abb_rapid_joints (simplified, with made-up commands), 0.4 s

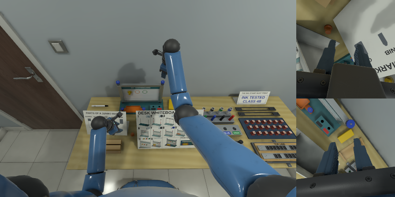R joints -11 50 75 -3 -108 128, 718 -107 395, 29 0 -96, 84 -48 26, 33. L joints 5 -5 110 15 -86 117, 475 195 140, 33 -22 -92, 83 53 17, 40. Torso joints 749. Base. Head 0 52. Camera 106 0 918, 62 0 -78, 0 -100 0
T_ROB_R: MoveAbsJ [-10.6,49.9,75.1,-3.0,-108.1,127.7], v10, fine, tool0;
T_ROB_R: g_MoveTo 32.5;
T_ROB_L: MoveAbsJ [5.2,-4.8,109.8,14.7,-86.4,117.2], v10, fine, tool0;
T_ROB_L: g_MoveTo 39.6;
Set_torso [748.6];
Set_base [0.0,0.0,0.0];
Set_head [-0.1,51.6];

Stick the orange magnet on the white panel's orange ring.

T_ROB_L: MoveAbsJ [-0.6,-8.8,106.6,13.3,-78.6,138.1], v150, fine, tool0;
Set_head [0.0,51.7];
